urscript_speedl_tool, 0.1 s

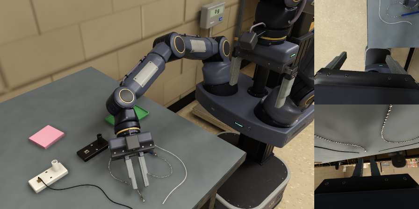R -45 545 426, 25 53 -81, 95 0 30, 18. L 221 330 515, 0 100 0, -64 0 77, 110. Camera 585, 0 58 81, 100 1 0

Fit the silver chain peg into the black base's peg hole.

speedl(in_tool([0.030, -0.001, 0.046, 0.00, 0.00, 0.00]), a=5) # right
rq_move(213) # right
speedl(in_tool([0.000, 0.000, 0.000, 0.00, 0.00, 0.00]), a=5) # left
rq_move(0) # left
